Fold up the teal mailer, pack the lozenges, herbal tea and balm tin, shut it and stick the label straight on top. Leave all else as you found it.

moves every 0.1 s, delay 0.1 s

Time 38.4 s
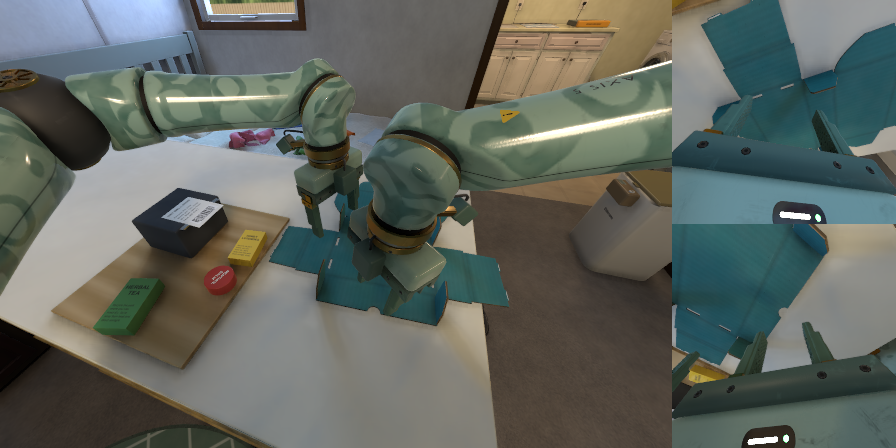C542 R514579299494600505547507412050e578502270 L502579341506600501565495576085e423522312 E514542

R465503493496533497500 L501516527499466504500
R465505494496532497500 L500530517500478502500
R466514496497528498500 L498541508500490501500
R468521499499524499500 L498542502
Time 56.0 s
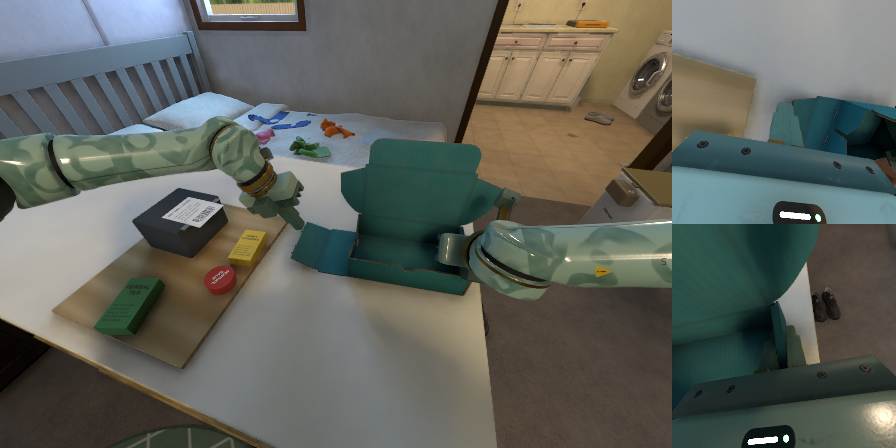C542 R561592332516571569597500477009e604521262 L482592350546588510587457478000e394536303 E514542

L522508494495500478500
L521506495497500487500
L514498496500499494500
L512490496502498499500
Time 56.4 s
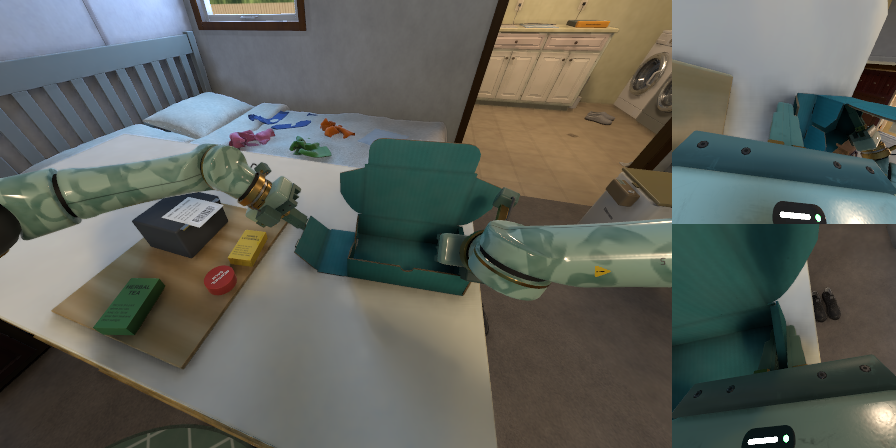C542 R561592332516571569597500477009e604521262 L489593348568573505573434482000e390546300 E514542

L513484496504497502517
L517479496507495505500
L521480494510494507540
L522486494512494509529
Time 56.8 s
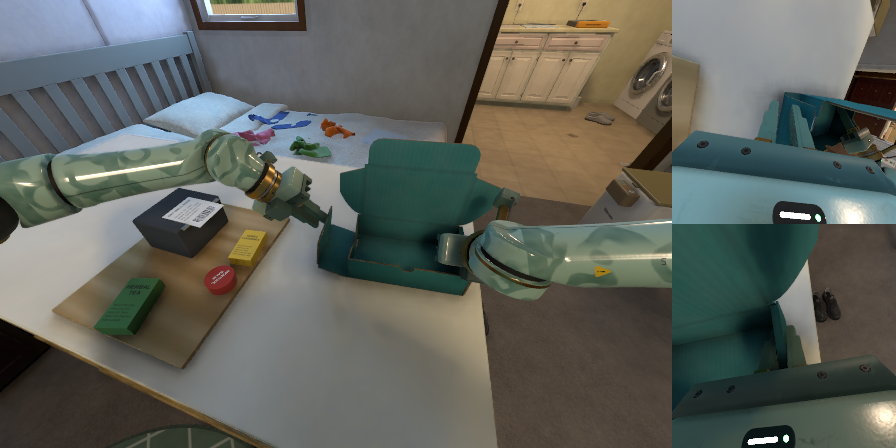C542 R560592332516571569598500478009e604521262 L496584346562577517578441481042e392540302 E514542

L523491494512494509500
L525497494511494507500
L527502493510495505500
L525504493510496506500
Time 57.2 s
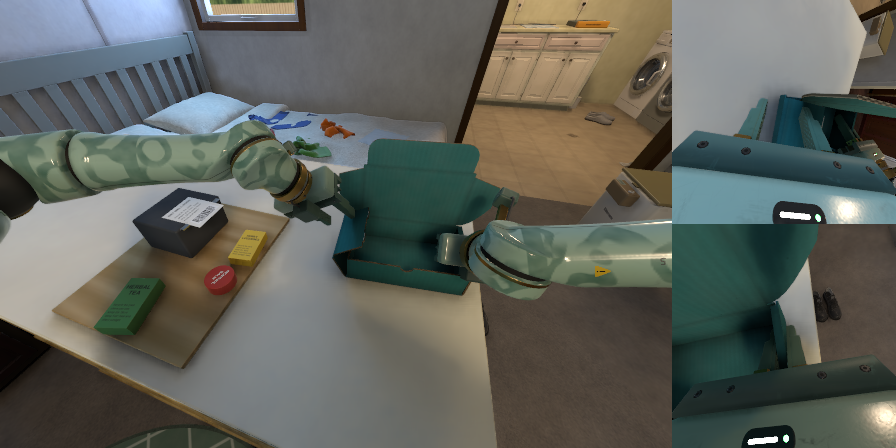C542 R560592332515571569598500478009e604522262 L507582343552578534585453479046e403534308 E514542

L521504494511496508500
L514503495513496513500
L509504496515496517497
L504507498517496520500
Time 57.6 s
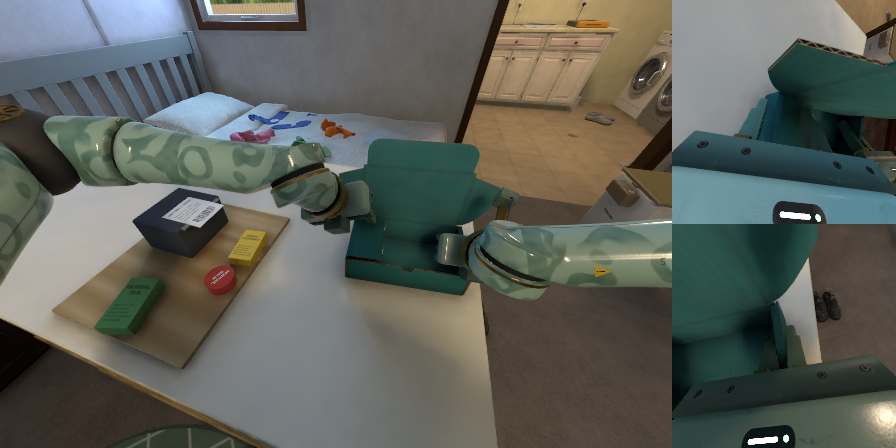C542 R560592332516571569598500478009e604521262 L514583341536578551593472476043e418527312 E514542

L499511500516497520491
L495516501512499516500
L494522501506500511494
L490522502
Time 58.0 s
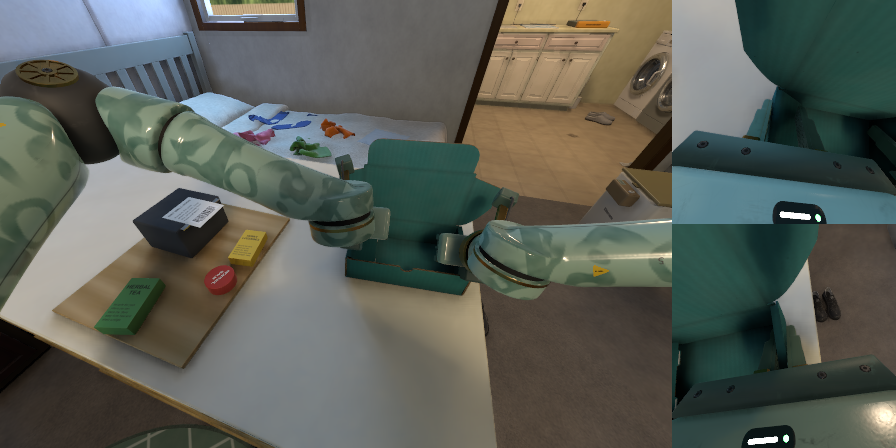C542 R560592333516571569597500478009e604521263 L514587341519573566597497475030e430521313 E514542

L488520503500499502471
L490512503
hold
L492511502
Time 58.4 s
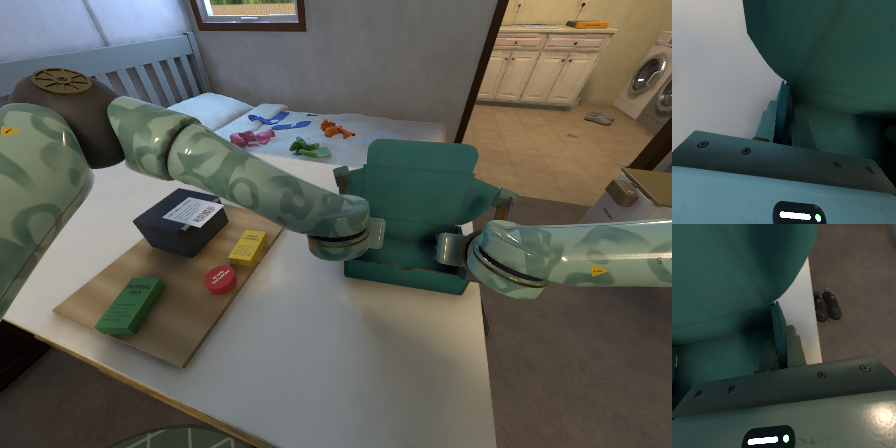C542 R560592333516571569597500478009e604522263 L512590342519572567597498475020e431522314 E514542

hold
hold
hold
hold
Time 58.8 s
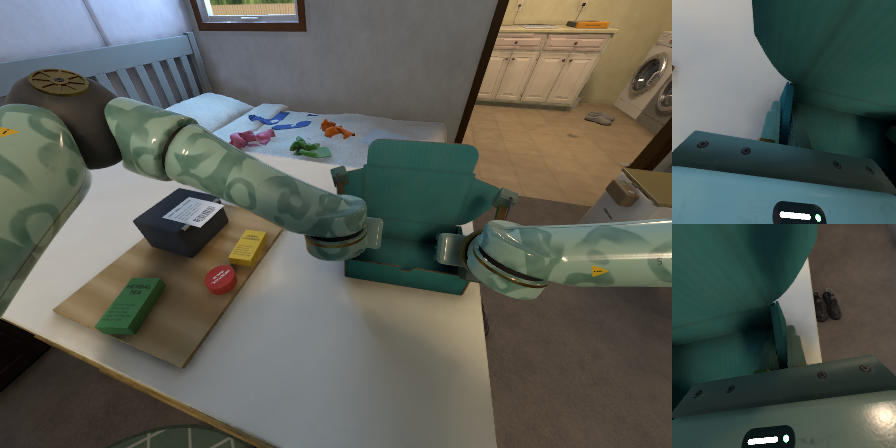C542 R560592333516570569597500477009e604522263 L511591342518572567597498476010e430523314 E514542

hold
L496512501499501501497
L495515501500501501500
L494518502
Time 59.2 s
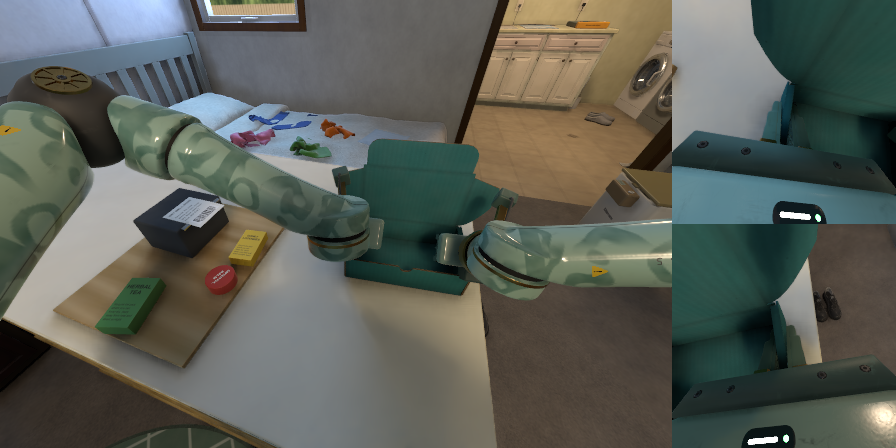C542 R560592333516570569597500477009e604522263 L511591342517572568597499476010e431522314 E514542

L493521502500500500504
L493520502501501499500
L493518502
L493516502
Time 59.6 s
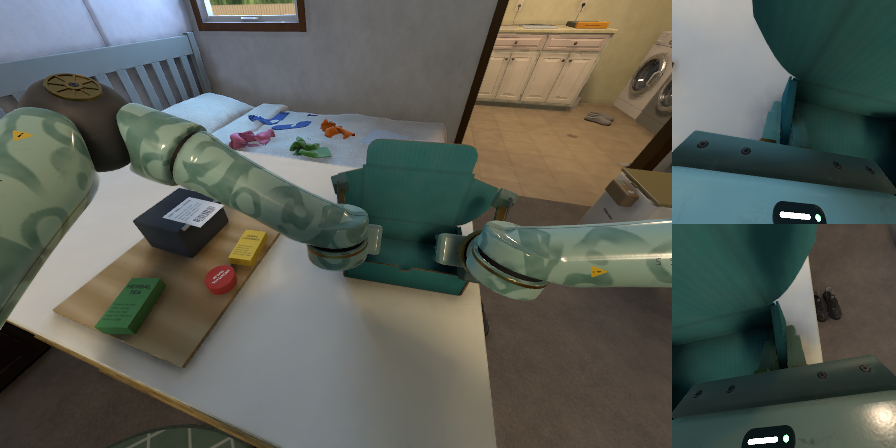C542 R560592333516570569597500477009e604522263 L511593342516571569597500477010e432524314 E514542

hold
hold
hold
R500504502 L494513502501501500490
R500503501502501499500 L495510502
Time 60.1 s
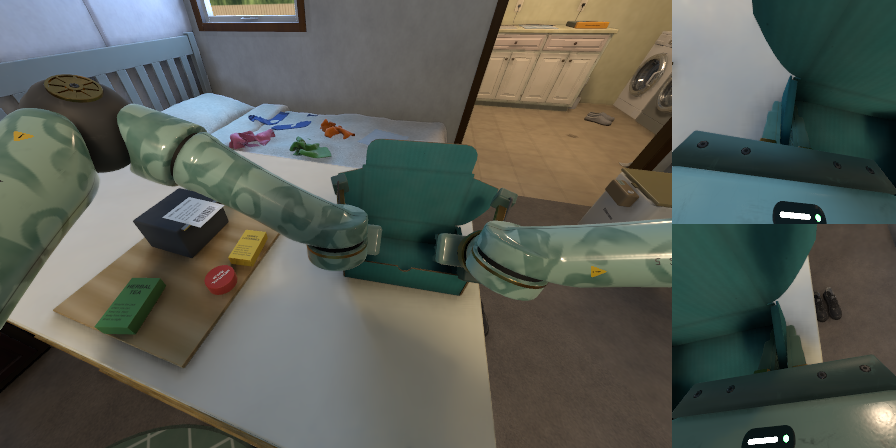C542 R560592333516570569597500477009e604522263 L511594342516571568597500477010e432524314 E514542

L496507501502501500500
R499502501 L498504501
L498503501
R499502501502501500525 L498502501502501499525
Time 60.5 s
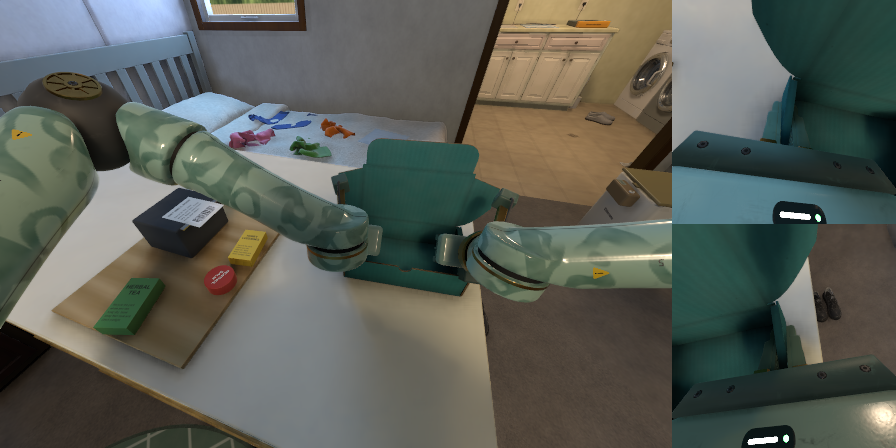C542 R560592332516570569597500477009e604521263 L511593341516571568597500477010e432523313 E514542

hold
hold
L498503501502500500500
R499502500 L497502500
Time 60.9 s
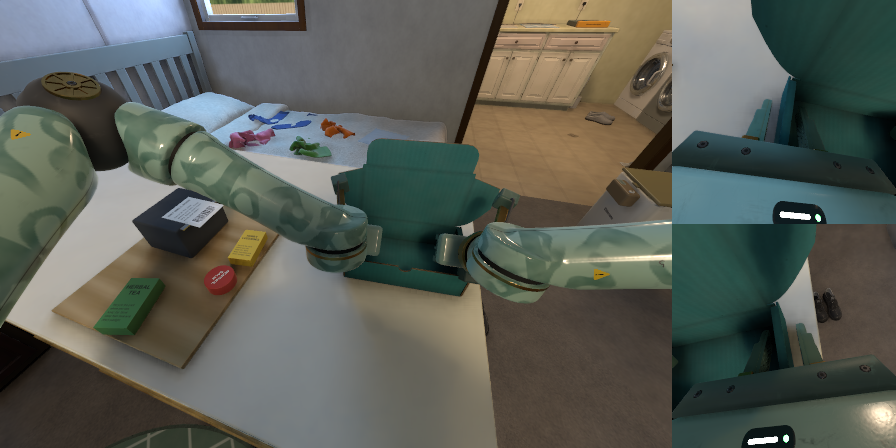C542 R560591332516570570597500477034e604521262 L511593342517571569597499476035e432523313 E514542

R498494496 L497494496
R497483491 L495484490
R496468484500501500500 L493469483500500500500
R498461479499504502500 L487463480498500500500
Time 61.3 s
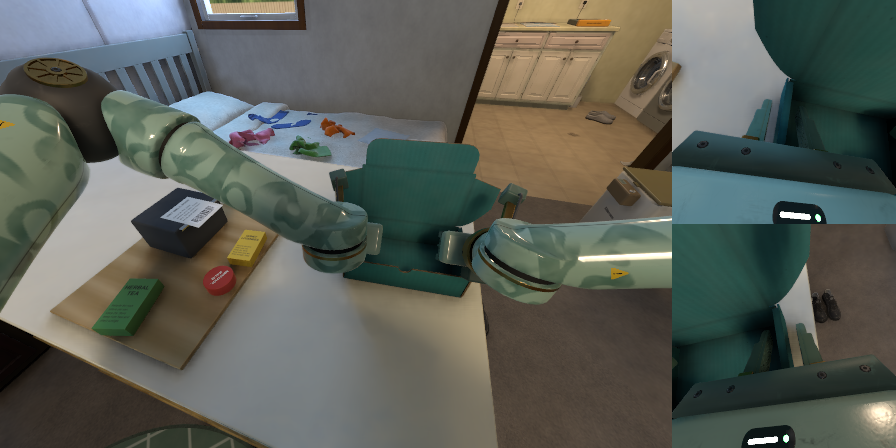C542 R559586329517570570597500476034e604519261 L510588338517570569597500476035e431520312 E514542

R507464479495512509500 L471469485490499502500
R517472482491520517500 L454481492482498505500
R526478485488527523500 L440491498476498506500
R531482486486532525516 L433498501473498506533
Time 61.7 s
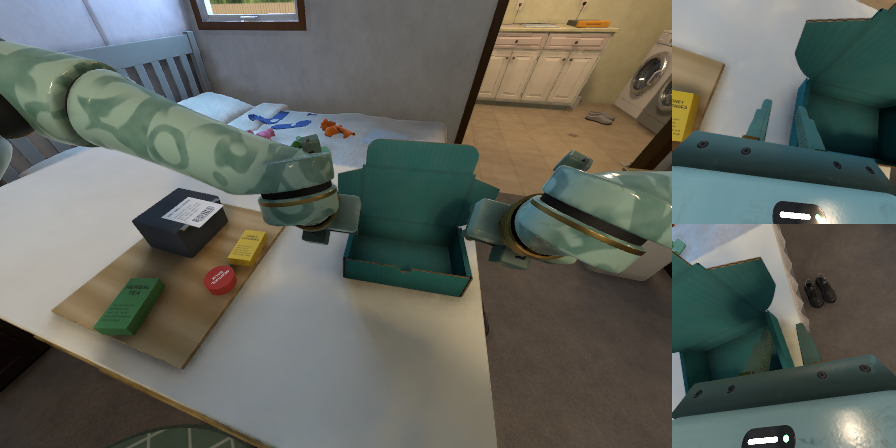C542 R564572321517578560589513457034e609511252 L497576333513581557597500477035e418512308 E514542

R531484491485536525500 L430504502471498506500
R528485499485537522500 L431508502470498505500
R523486508485539518500 L437513502472498505500
R519487515484540514500 L445517502476498505500
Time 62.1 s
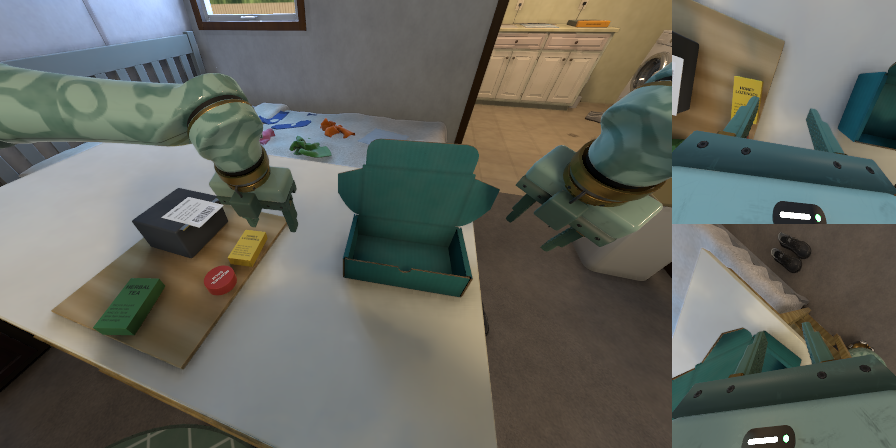C542 R578565318512593534548525416050e615512245 L469578334505598520598499480068e395515299 E514542

R517488518483540513500 L463514501484499503500
R517489518484538512500 L480508501492499502500
R514490514488531509500 L492503500497499501500
R509494510492522506500
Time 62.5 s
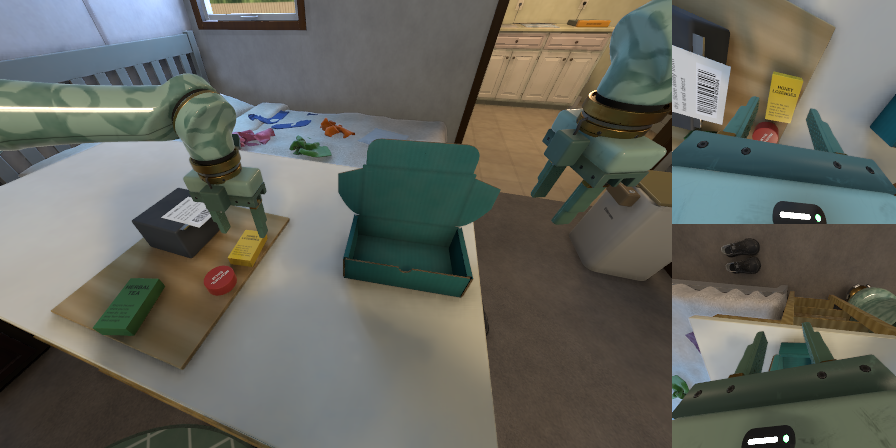C542 R585560326504600506491506401050e607509253 L457582335500600500598500481068e389519296 E514542

R503497505496512503500
R499500501499504501500
hold
R499501499500500500500
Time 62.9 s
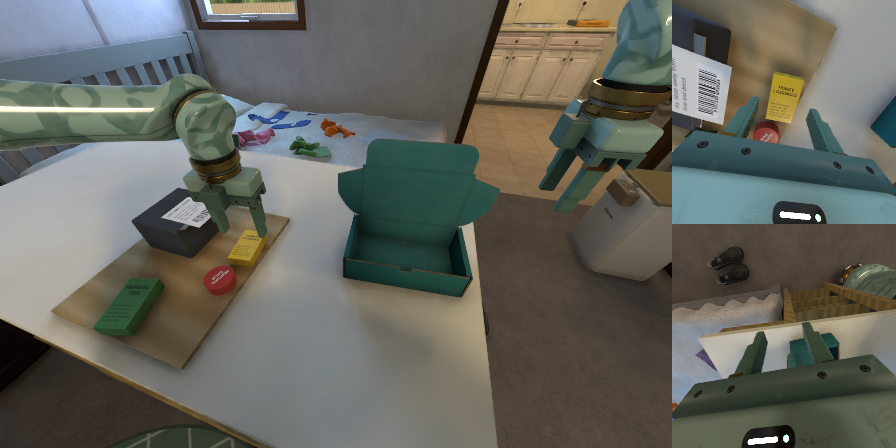C542 R587558328500600500476500403050e603509258 L457582335500600500598500481068e389519296 E514542

hold
hold
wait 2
R497500498
R497500496
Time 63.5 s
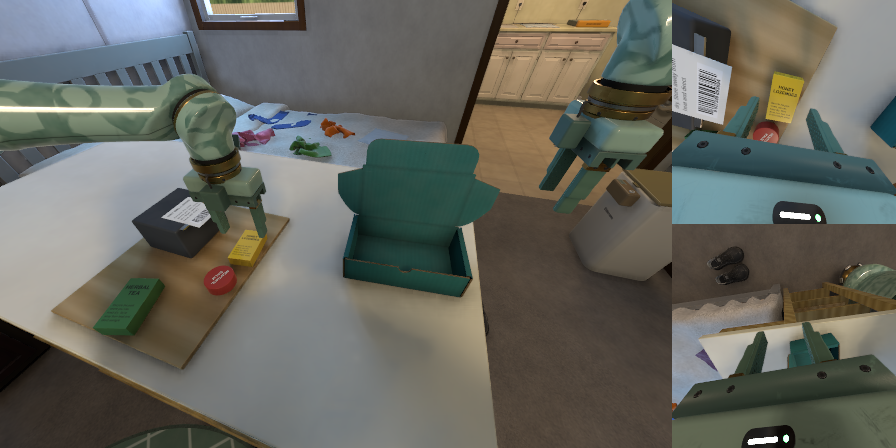C542 R587558328500600500476500403050e603509258 L457582335500600500598500481068e389519296 E514542

hold
hold
hold
R497501499 L498514498
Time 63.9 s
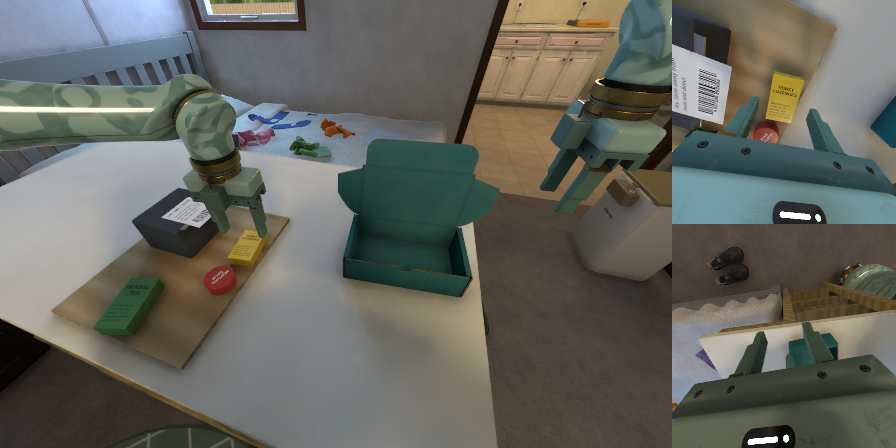C542 R587558327500600500476500403050e603509257 L457582335500600500598500481068e389519296 E514542

L498525497500500500496
L498529498
L498524499500500500496
L498514499
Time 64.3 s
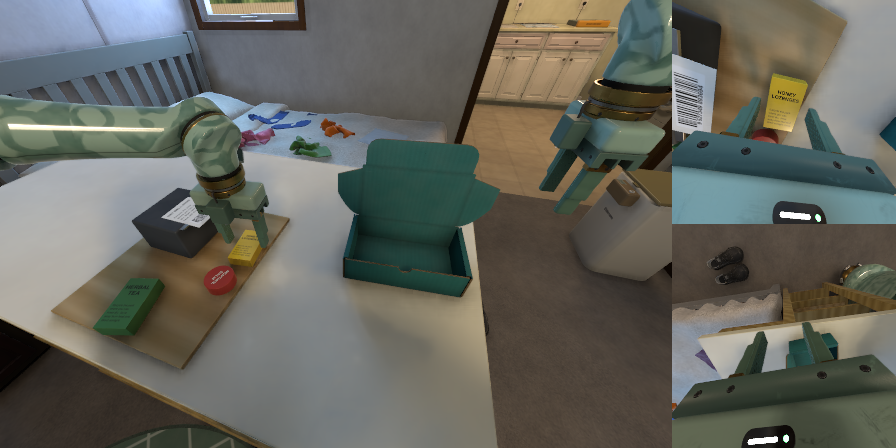C542 R587558327500600500476500403050e603509257 L457591334500600500598500481060e390523298 E514542

L498505499500500500496
hold
L498501499500500500496
hold
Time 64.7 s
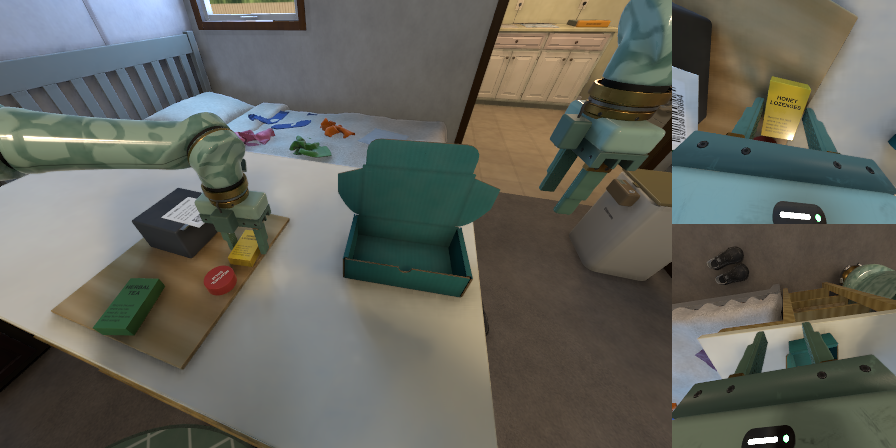C542 R587558327500600500476500403050e603509257 L457593334500600500598500481056e390523298 E514542

L498501500500500500496
hold
L499501499500500500496
hold
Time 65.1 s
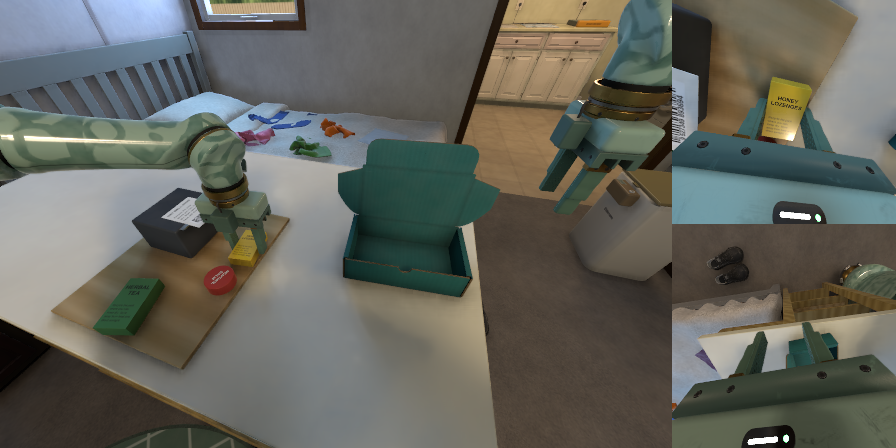C542 R587558327500600500476500403050e603509257 L457593334500600500598500481048e390523298 E514542

hold
L498501500500500500496
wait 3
L498490499
L501479499
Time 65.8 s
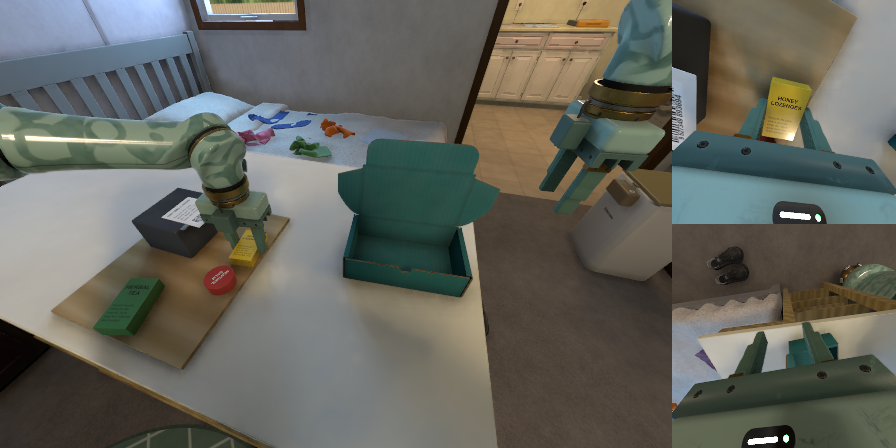C542 R587558327500600500476500403050e603509257 L457593334500600499598500481046e390523298 E514542

L515471498
L531470497500501500500
L547472497
L557478496500501499500
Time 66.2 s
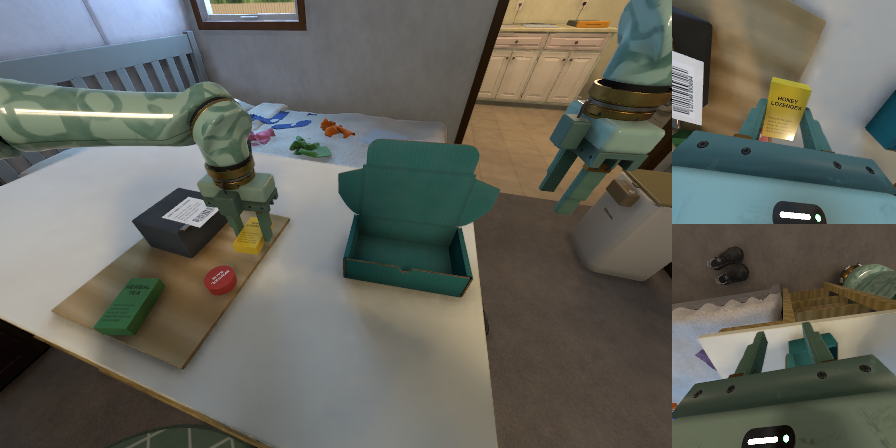C542 R587558327500600500476500403050e603509257 L464582334500600500598500481046e395518300 E514542

L562488495500501499500
L564496495500502499500
L566500495
L566502494
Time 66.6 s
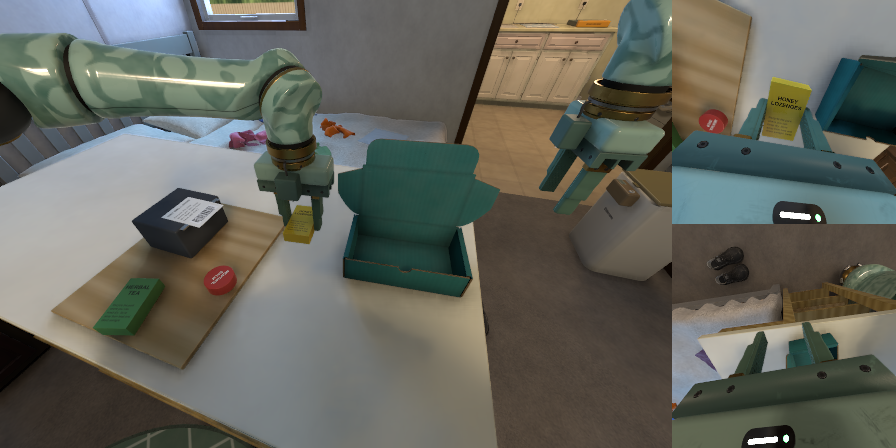C542 R587558327500600500476500403050e603509257 L490576332500600499598500479046e416513308 E514542

L564503494501501499500
L558507495501502499500
L541517497
L522527500
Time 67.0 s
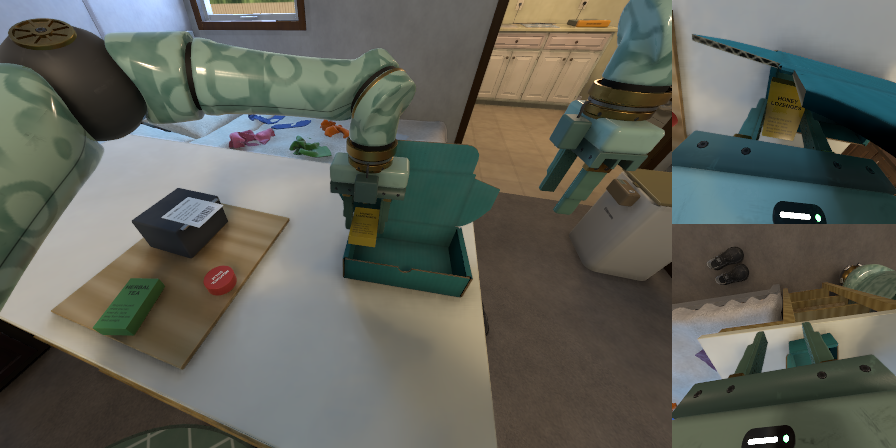C542 R587558327500600500476500403050e603509257 L520577330500600499597500477046e446515311 E514542

L506536501
L499538501
L497530500
L497519499
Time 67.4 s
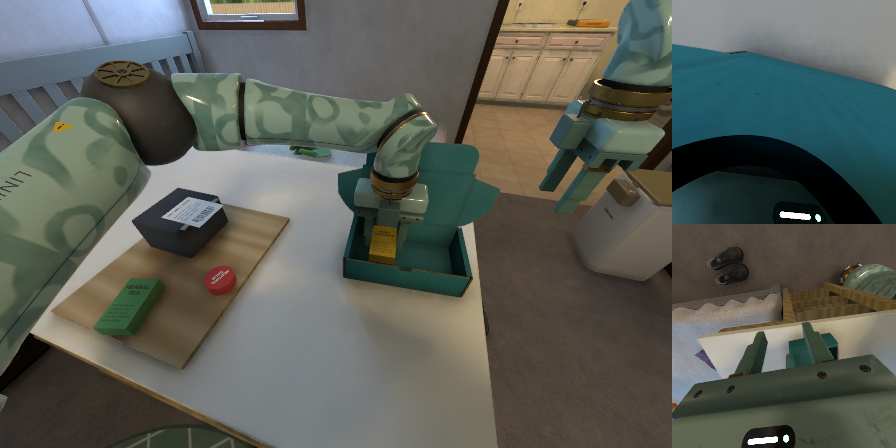C542 R587558327500600500476500403050e603509257 L524590330500600499597499477046e448522312 E514542

L497509499
hold
hold
hold
